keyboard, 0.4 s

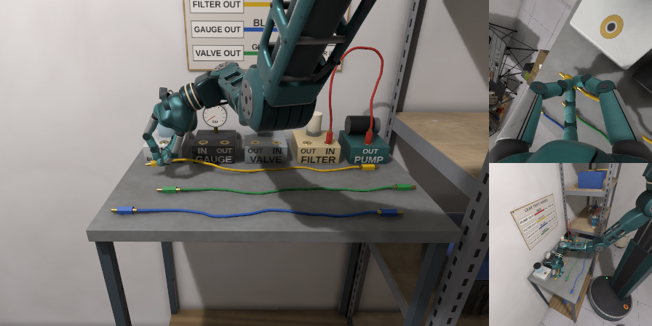R -199 330 697, -45 89 1, 89 44 9, 3, tips 0 -3 149, 11 6 152, -12 7 152. Base. Camera 384, 0 45 90, 100 0 0

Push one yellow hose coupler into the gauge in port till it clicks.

> d10 r17 w13 i7 q7 l12 x2 thumb 0 2 -2 index -4 -2 -4 middle 4 -3 -4
